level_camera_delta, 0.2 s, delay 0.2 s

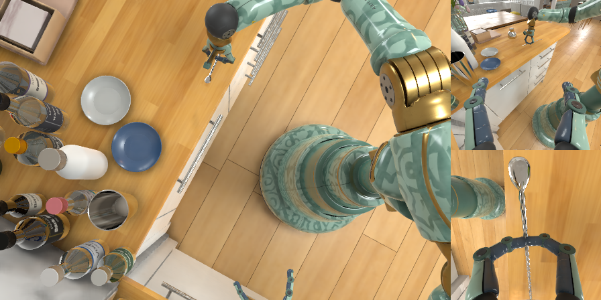R -20 968 286, -7 98 -16, -92 0 39, 0, tips 0 -4 82, 0 4 83. L 68 772 -178, -21 39 90, 98 2 21, 83, tips 0 50 96, 0 -49 97. Camera 1950, 0 100 8, 100 0 0

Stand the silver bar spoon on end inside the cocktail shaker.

R485447477485509507500t500515485i500476471 L500500500
